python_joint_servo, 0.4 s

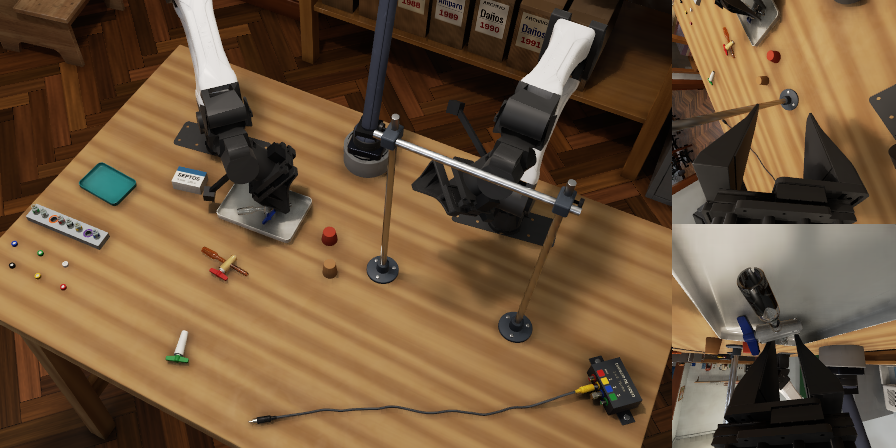R joints 38 -25 152 33 52 -74, 179 -115 800, -17 65 -74, -89 -42 -17, 25. L joints 10 -44 130 72 58 52, 164 160 954, 21 -58 -79, -52 62 -59, 60. Camera 995 286 2013, -54 -19 -82, -33 94 0
right.servo_j([0.663, -0.443, 2.660, 0.576, 0.900, -1.296])
right.gripper.move(0.025)
left.servo_j([0.166, -0.760, 2.277, 1.257, 1.004, 0.902])
left.gripper.move(0.060)

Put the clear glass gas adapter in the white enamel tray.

right.servo_j([0.665, -0.474, 2.610, 0.670, 0.899, -1.285])
right.gripper.move(0.034)
